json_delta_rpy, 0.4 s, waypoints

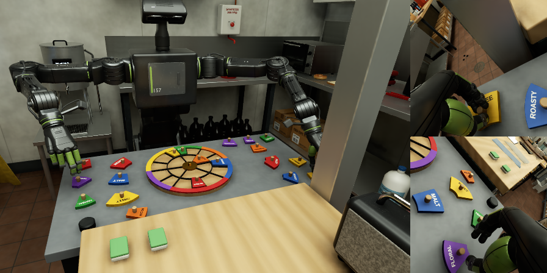R 431 -383 66, 5 3 -100, 93 35 5, 27, tips 15 26 124, 24 68 125, 6 68 125, -9 40 66, -22 39 59. L 637 409 26, 4 1 -100, -98 -17 -5, 4, tips 15 -36 124, 24 -54 125, 6 -56 125, -10 -40 65, -21 -39 59. Base. Camera 1225 -246 522, -84 32 -43, 34 94 3

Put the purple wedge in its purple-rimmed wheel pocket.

{"right": {"position": {"x": -0.1, "y": 0.0, "z": 0.0}, "grip": 0.28, "thumb": {"thumb_x": 0.0, "thumb_y": 0.4, "thumb_z": -0.1}, "index": {"index_x": -0.4, "index_y": -0.3, "index_z": -0.1}, "middle": {"middle_x": 0.0, "middle_y": -0.3, "middle_z": 0.0}, "ring": {"ring_x": -0.1, "ring_y": -0.5, "ring_z": -0.3}, "little": {"little_x": 0.3, "little_y": 0.2, "little_z": -0.5}}, "left": {"position": {"x": -4.0, "y": -6.4, "z": 23.8}, "rotation": {"roll": 0.0, "pitch": 0.1, "yaw": -2.0}, "grip": 0.00, "thumb": {"thumb_x": 1.2, "thumb_y": -11.2, "thumb_z": -3.3}, "index": {"index_x": -1.3, "index_y": 6.3, "index_z": -1.7}, "middle": {"middle_x": 0.0, "middle_y": 5.0, "middle_z": -2.0}, "ring": {"ring_x": 0.0, "ring_y": 0.0, "ring_z": -4.6}, "little": {"little_x": 1.0, "little_y": -1.0, "little_z": -4.3}}, "base": {"forward": 0.0, "left": -0.1, "turn_left": 0.0}}
